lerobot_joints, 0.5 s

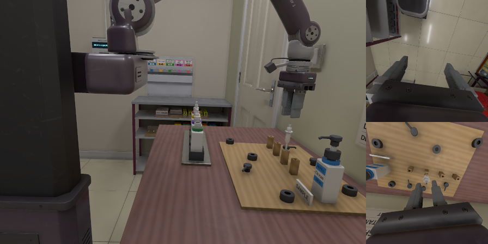R joints 83 46 13 82 1 39 -12, 117 -652 177, 1 0 -100, 95 31 1, 26. L joints 9 21 18 101 0 41 -9, 442 244 273, 0 0 -100, 0 100 0, 94. Torso joints 846. Base. Camera -554 -312 310, 97 -2 -25, -1 -100 4
{"right_j1.pos": 83.2, "right_j2.pos": 46.2, "right_j3.pos": 13.1, "right_j4.pos": 81.9, "right_j5.pos": 0.7, "right_j6.pos": 38.9, "right_j7.pos": -12.0, "right_grip.pos": 27, "left_j1.pos": 8.6, "left_j2.pos": 21.1, "left_j3.pos": 17.6, "left_j4.pos": 100.7, "left_j5.pos": 0.1, "left_j6.pos": 40.6, "left_j7.pos": -8.7, "left_grip.pos": 100, "t1.pos": 846.1, "forward.pos": 0.0, "left.pos": 0.0, "turn_left.pos": 0.0}

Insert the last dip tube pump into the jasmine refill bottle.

{"right_j1.pos": 83.4, "right_j2.pos": 47.7, "right_j3.pos": 13.3, "right_j4.pos": 80.6, "right_j5.pos": 0.4, "right_j6.pos": 38.2, "right_j7.pos": -11.9, "right_grip.pos": 27, "left_j1.pos": 8.6, "left_j2.pos": 21.1, "left_j3.pos": 17.6, "left_j4.pos": 100.8, "left_j5.pos": 0.0, "left_j6.pos": 40.6, "left_j7.pos": -8.6, "left_grip.pos": 100, "t1.pos": 846.0, "forward.pos": 0.0, "left.pos": 0.0, "turn_left.pos": 0.0}
